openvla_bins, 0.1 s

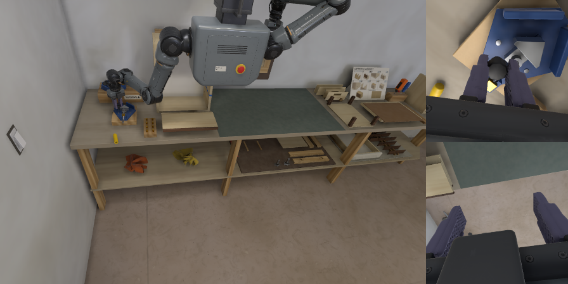R 333 -597 1400, -12 73 67, 97 -6 24, 94. L -625 -239 1537, -13 73 67, 67 -43 60, 25. Base. Camera 1043, 12 -73 -67

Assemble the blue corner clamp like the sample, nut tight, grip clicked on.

128 128 128 128 128 128 255 133 126 132 130 115 116 63 128 128 128
